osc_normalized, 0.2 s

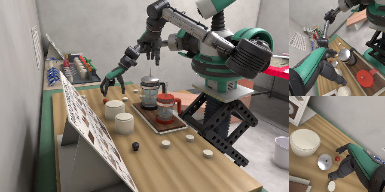R 536 -163 92, 0 0 -100, 99 -11 0, 83, tips 15 -2 125, 23 95 127, 6 96 126, -10 40 66, -21 39 59. L 416 49 295, -2 -1 -100, 19 98 -1, 96, tips 15 10 124, 24 -103 125, 6 -104 125, -10 -40 66, -21 -39 60. Base. Camera 799 831 466, -38 -85 -36, -92 40 1

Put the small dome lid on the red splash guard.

[0.017, 0.084, -0.095, 0.002, -0.001, -0.159, -0.73, 0.001, 0.012, 0.005, 0.001, 0.008, 0.003, 0.000, -0.007, 0.000, 0.000, 0.000, 0.000, 0.000, 0.000, 0.000, 0.098, 0.268, 0.016, -0.007, -0.007, 0.251, -1.00, 0.000, 0.000, 0.000, 0.000, 0.000, 0.000, 0.000, 0.000, 0.000, 0.000, 0.000, 0.000, 0.000, 0.000, 0.000, 0.000, 0.000, 0.000]
